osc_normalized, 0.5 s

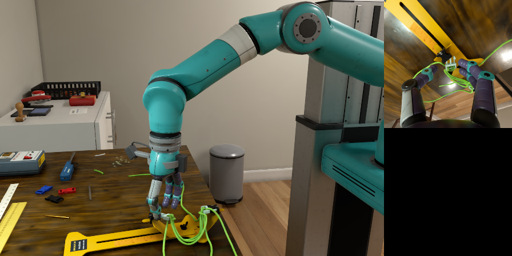R 38 -518 816, -1 -4 -100, -83 56 -1, 37, tips 0 -26 122, 10 24 123, -10 27 123. Camera 659 -571 1149, -95 17 -26, 17 99 0

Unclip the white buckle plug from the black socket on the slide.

[0.004, 0.021, -0.005, 0.048, -0.003, 0.109, 0.30, 0.000, 0.000, 0.000, 0.000, 0.000, 0.000, 0.000, 0.000, 0.000]
